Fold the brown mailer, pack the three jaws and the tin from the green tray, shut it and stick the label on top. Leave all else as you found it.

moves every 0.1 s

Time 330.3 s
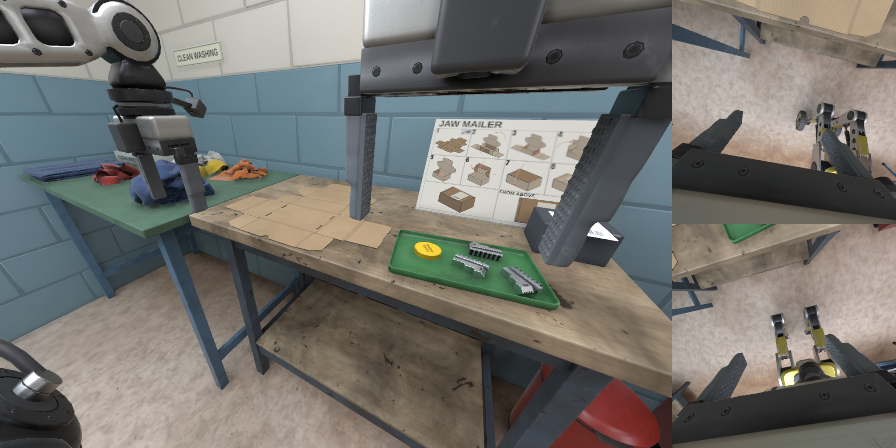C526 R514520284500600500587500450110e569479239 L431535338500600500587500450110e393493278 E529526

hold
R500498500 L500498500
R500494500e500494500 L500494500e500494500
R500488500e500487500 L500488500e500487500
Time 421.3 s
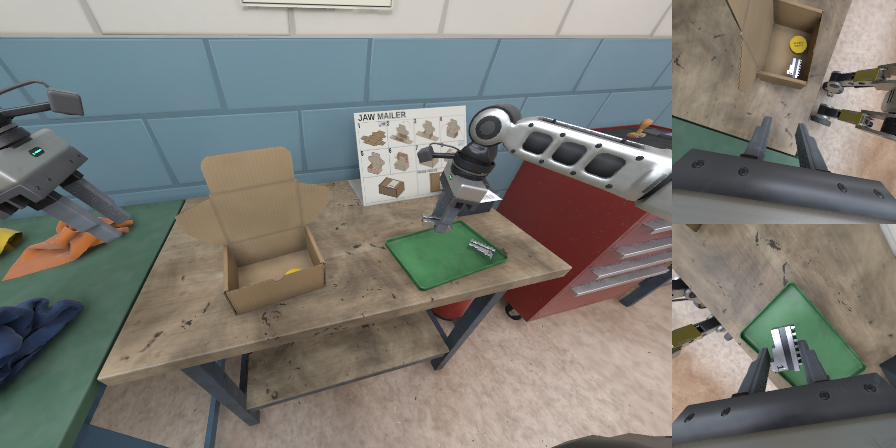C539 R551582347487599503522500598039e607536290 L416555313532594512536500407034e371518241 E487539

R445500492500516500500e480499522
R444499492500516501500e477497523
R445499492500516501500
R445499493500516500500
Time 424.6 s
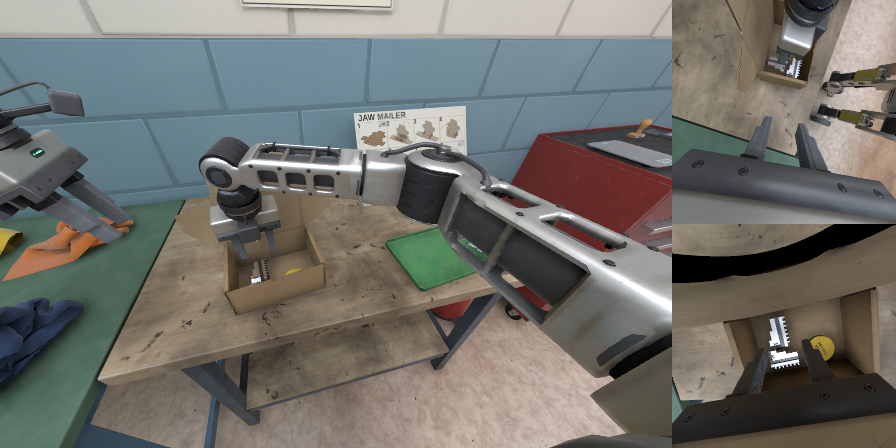C539 R454590335494599514593500537048e528538315 L416555313532594512536500407034e371518241 E487539

R535472504499497499506
R546487507500496500500
R551494507500495500500
R555500507499495500500
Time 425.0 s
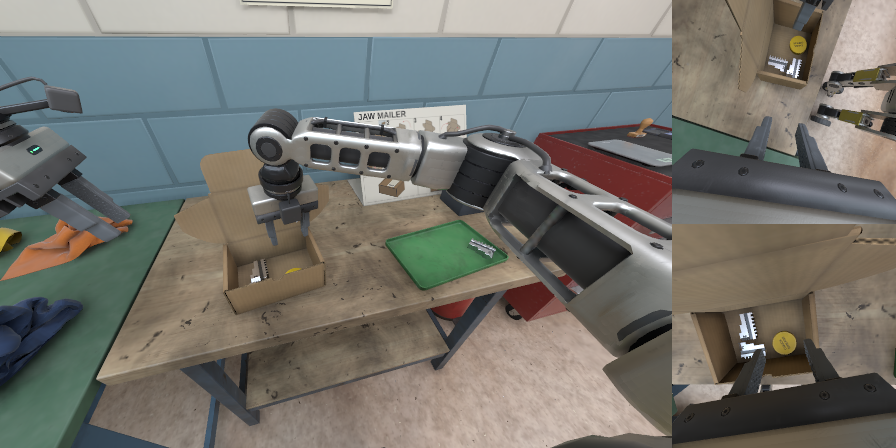C539 R472582337494599514591500542054e546534318 L416554313532594512536500407034e371518242 E487539

R554501507499495500500
R554501508500495499500e551499494
R554500508500495499500
R554500507500495500500
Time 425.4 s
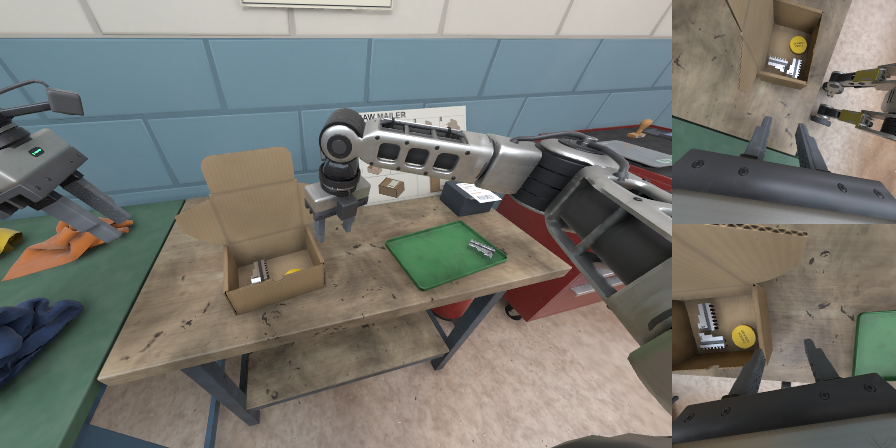C539 R498582340493599513587500549054e568535315 L416555313532594512536500407034e371518242 E487539

R554501507499495500500
R554500508500495500500
R554500508500495499500
R554500507500495499500
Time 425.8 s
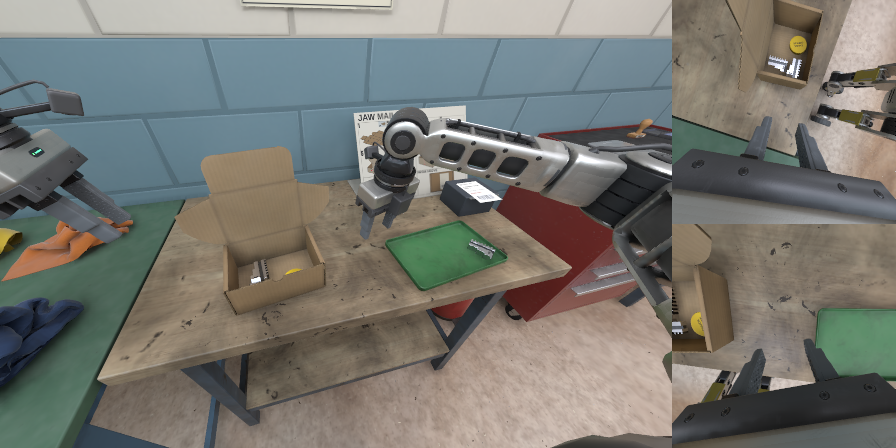C539 R521582343492599512583500556054e588537307 L416555313532594512536500407034e371518241 E487539

R554500507500495500500e537495474
R554500507500495500500
R554500508500495499500
R554501508499495499500
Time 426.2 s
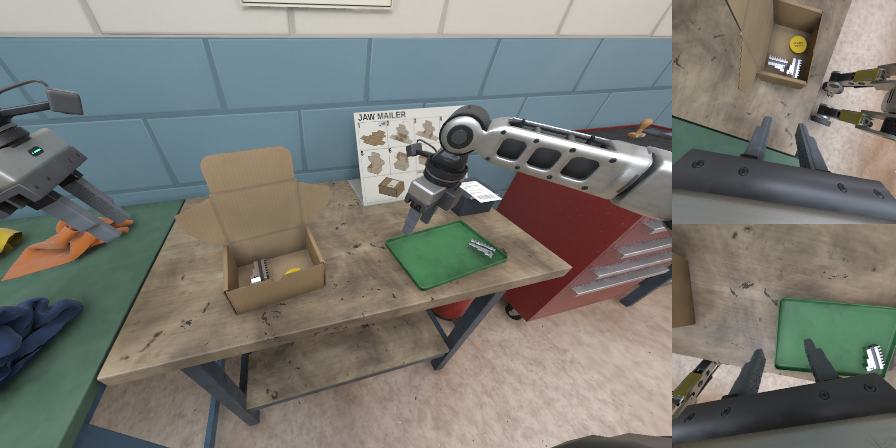C539 R544582346491599511578500562054e602535295 L416555313532594512536500407034e371518242 E487539

R555500508500495500500
R555500507500495500500
R554500507500494500500
R554500508500494499500
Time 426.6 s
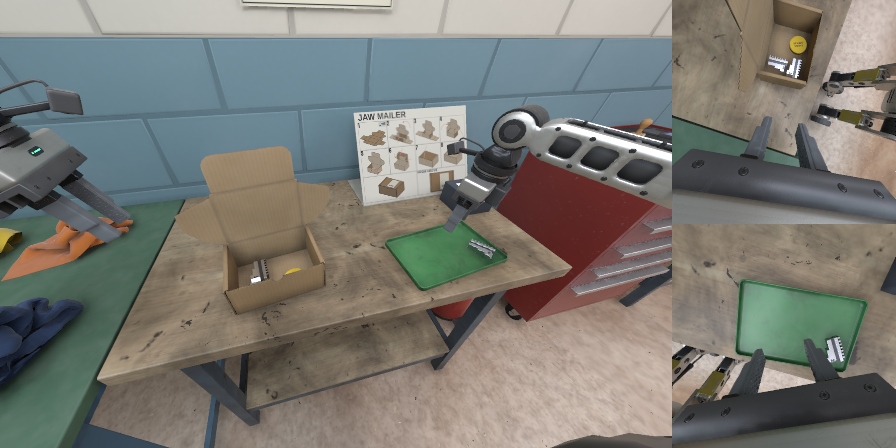C539 R567582349490599510573500568054e611535284 L416555313532594512536500407034e371518242 E487539

R554500508500495499500
R554501507500495500500
R552505506500495500500
R539518503500495500500
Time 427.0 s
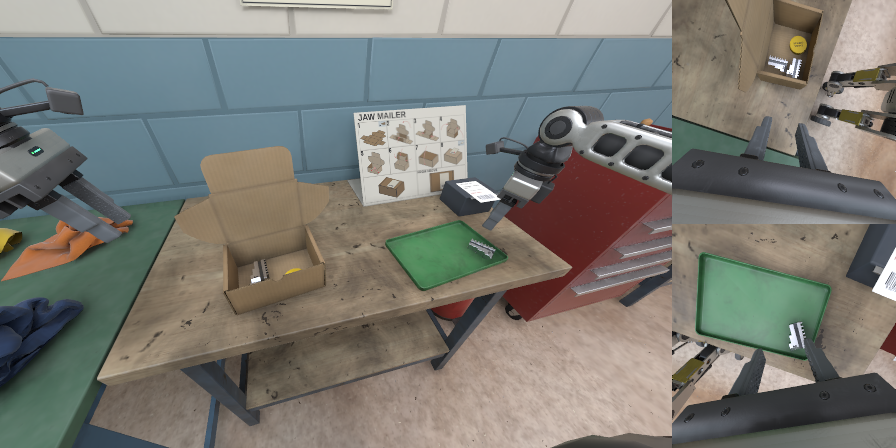C539 R590584352489599510568501573054e615535278 L416555313532594512536500407034e371518242 E487539

R523530499500495499500
R511526498
R505514499501498499500
R502505500
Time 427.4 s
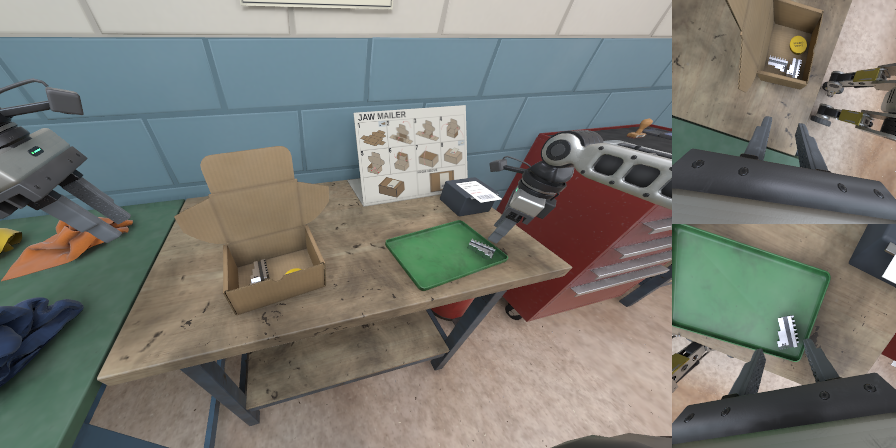C539 R594593351489599509565500576054e616536276 L416555313532594512536500407034e371518241 E487539

R500501500500500500500
hold
hold
hold
R498513502500501500500
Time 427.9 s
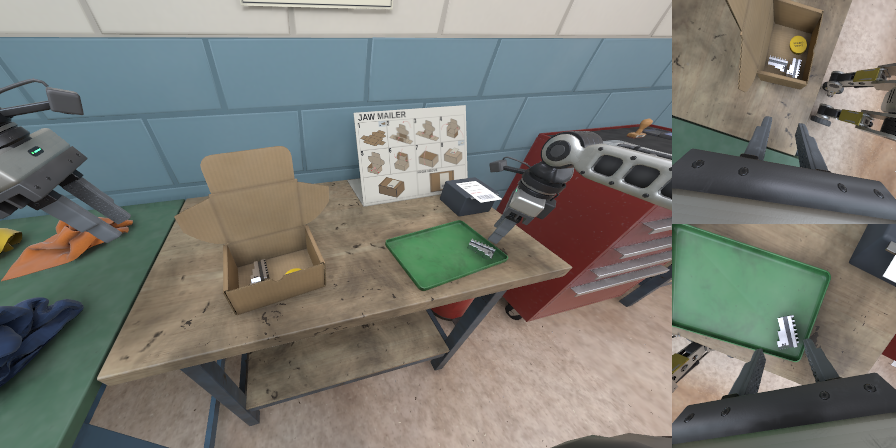C539 R594593351489599509565500576054e616536276 L416555313532594512536500407034e371518241 E487539

R496527503500502500500
R497531502e498501505
R499526501e498501503
R500519500
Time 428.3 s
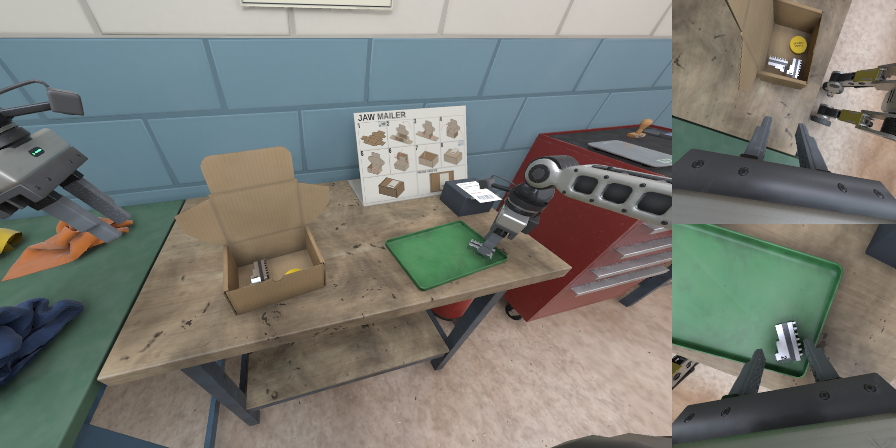C539 R593605352489599509566500575054e615537278 L416555313532594512536500407034e371518242 E487539

R500515499
R500510500
R500509500
R500506500
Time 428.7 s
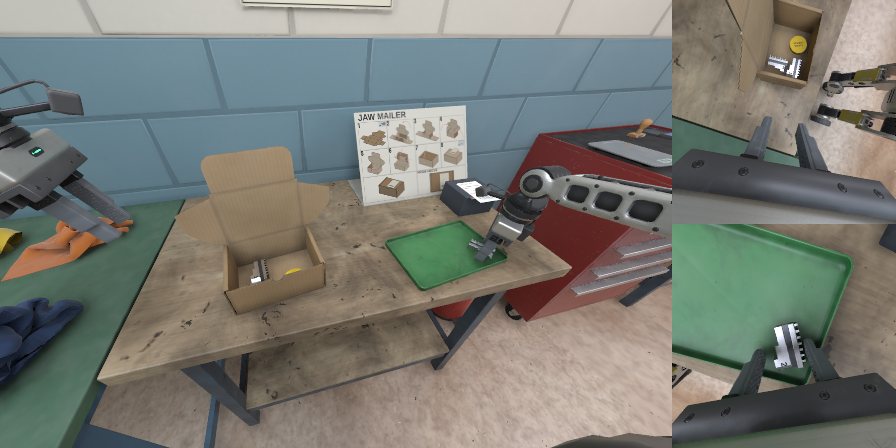C539 R593609352489599509566500575054e614539278 L416555313532594512536500407034e371518242 E487539

hold
R500500500
R500500500500500500470
hold
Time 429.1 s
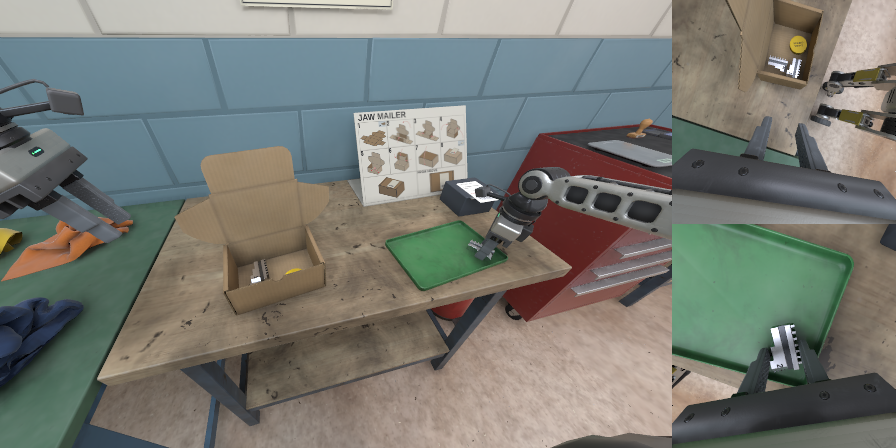C539 R593610352489599509566500575039e614539278 L416555313532594512536500407034e371518241 E487539

hold
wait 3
R500478500
R500455500
R499442500
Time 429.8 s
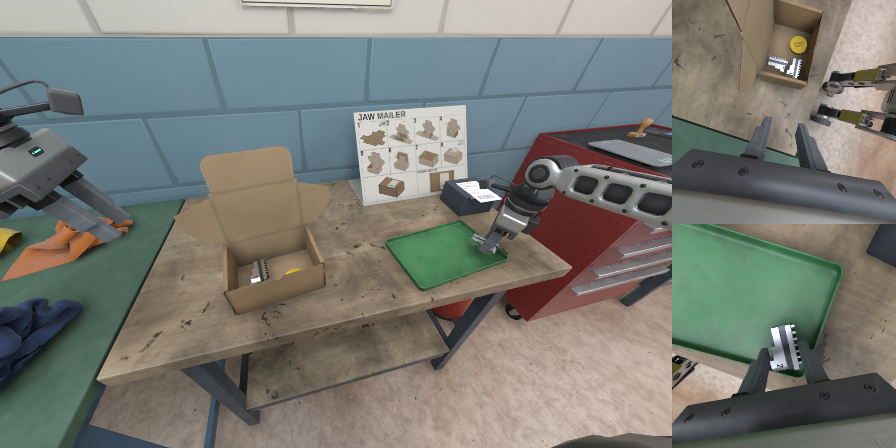C539 R593601352490599509566500575039e615537277 L416555313532594512536500407034e371518241 E487539

R494446499
R479458498500502500500
R462473497500504500500
R451487496500505500500
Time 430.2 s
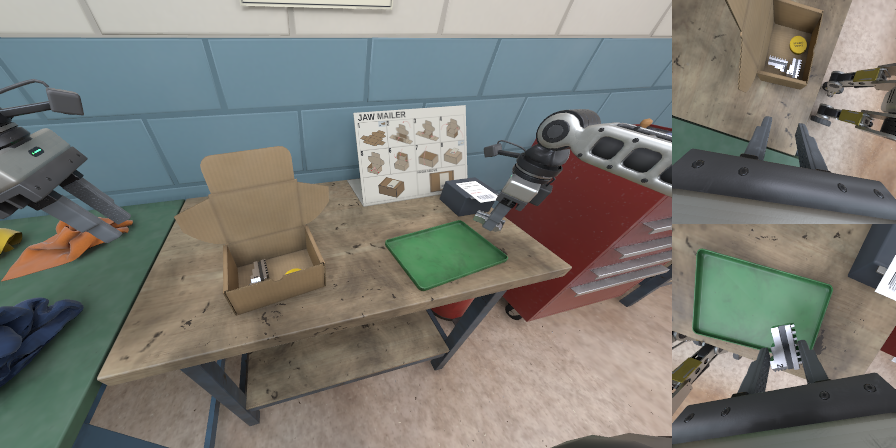C539 R585583351490599510568500573039e615535278 L416555313532594512536500407034e371518242 E487539

R447495495500506501500
R447499494500506501500e490499517
R446500494500505500500e486499521
R446500494500505500500e483499524
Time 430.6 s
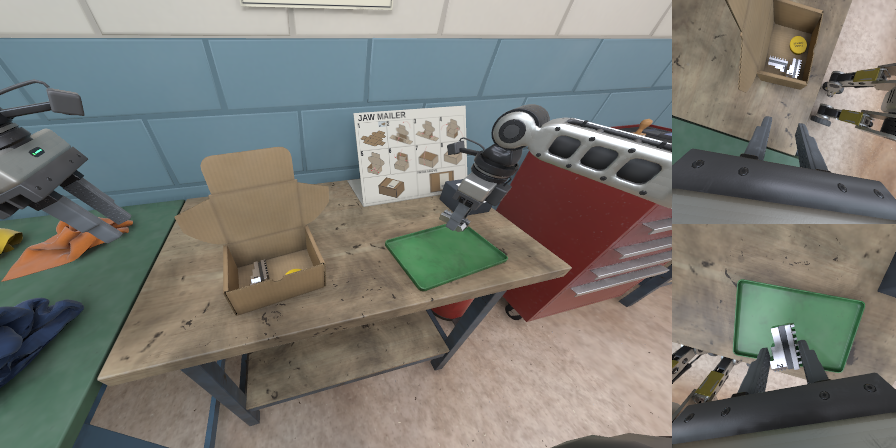C539 R562583349491599511574500567039e610535286 L416555313532594512536500407034e371518242 E487539

R446500494500506500500
R446499495500506501500
R446499494500506501500
R446499494500506500500
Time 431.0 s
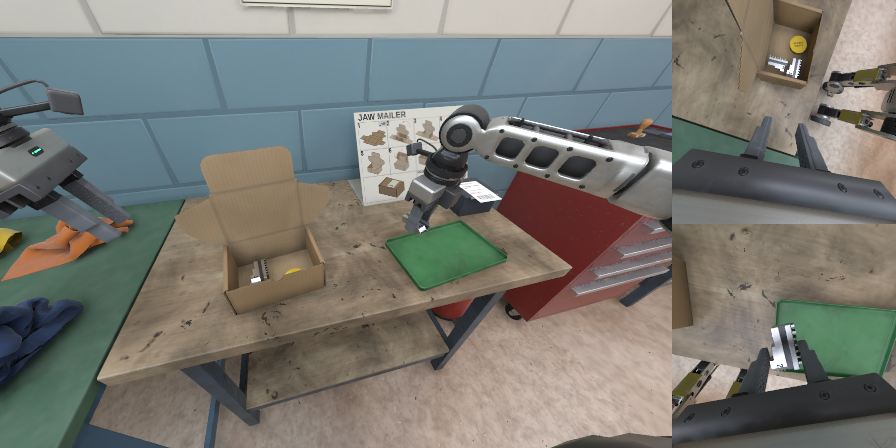C539 R542582347491599511579500562039e601535297 L416555313532594512536500407034e371518241 E487539

R446499494500506500500
R446499495500506501500
R446499495500506501500e462497524
R446499494500505500500
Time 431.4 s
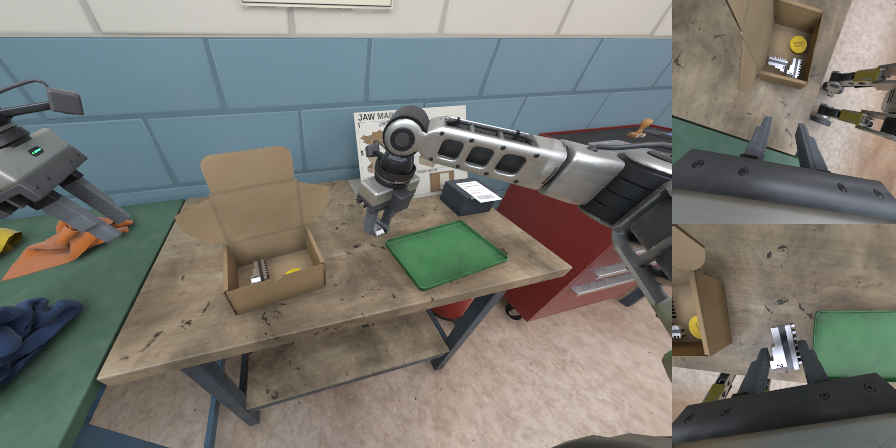C539 R519582345492599512584500554039e585536308 L416555313532594512536500407034e371518241 E487539

R446499494500505500500
R447499495500506500500
R447500495500506500500
R447499494501505501500
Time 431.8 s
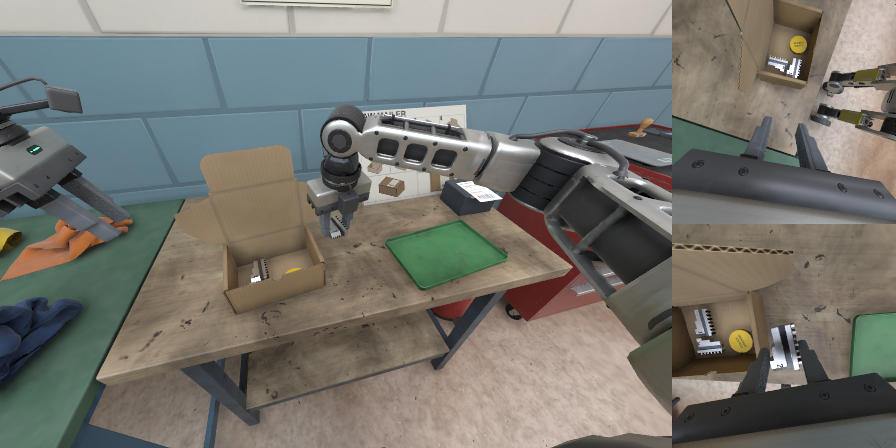C539 R493582343494599512589500546039e565535316 L416554313532594512536500407034e371518242 E487539

R446499494501505501500
R446499494500506500500
R449503495500506500500e450498499
R463519497e465506497
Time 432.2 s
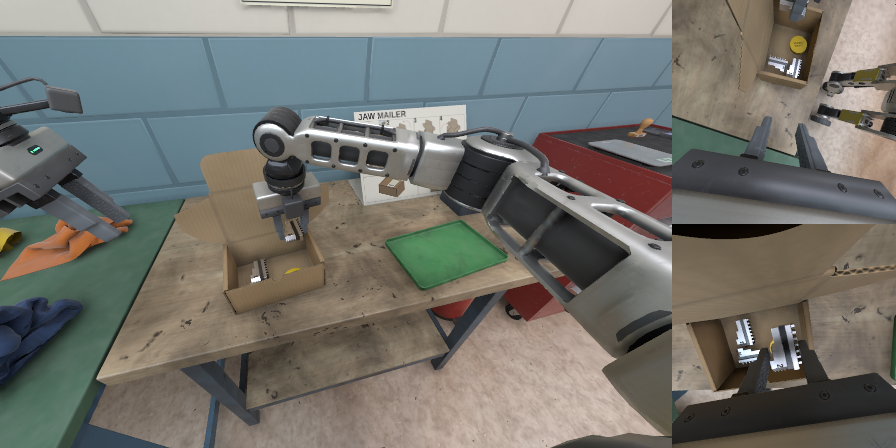C539 R470583340495599513592500538039e543535317 L416555313532594512536500407034e372518241 E487539

R480537500501502501500e482516497
R495549507e495524497
R503549511e499522498
R505540508500500500500e501518498
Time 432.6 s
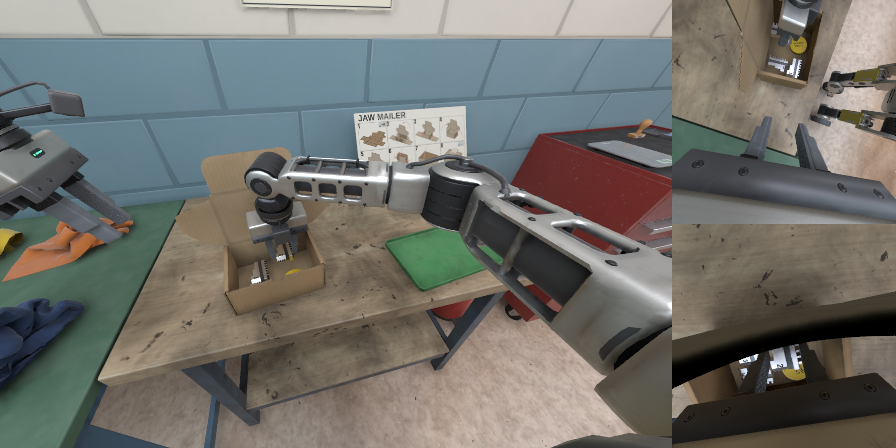C539 R466601342495599513593500537039e538544316 L416555313532594512536500407034e371518241 E487539

R503528503
R501516501
R500510500500500500510
R501505500500500500509
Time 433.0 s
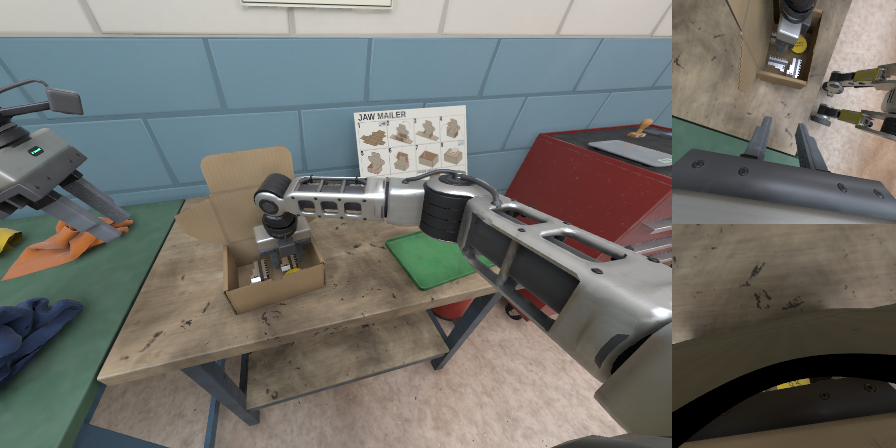C539 R466610343495599513593500536049e538548315 L416555313532594512536500407034e371518241 E487539

R501502500
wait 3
R500500500
hold
hold
R498479497
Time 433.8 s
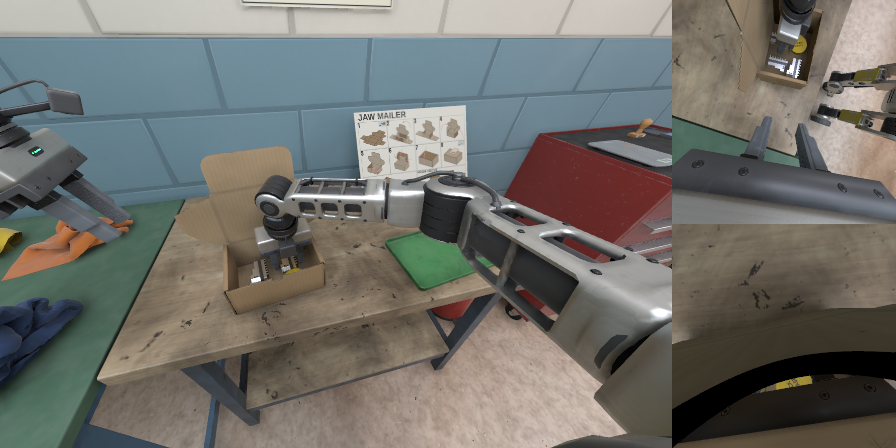C539 R466610343495599513593500536048e538548315 L416555313532594512536500407034e371518242 E487539

R497457494
R496446492
R497449491500499500500
R502457495500496501500e507478502
